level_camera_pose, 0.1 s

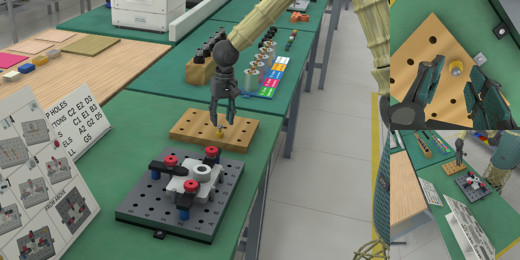R 114 711 1385, 1 100 0, -97 1 -23, 43. Base. Camera 815, 1 48 88, 100 -3 0
R528678596501600500403501477043 B500500500

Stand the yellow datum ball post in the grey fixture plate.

hold
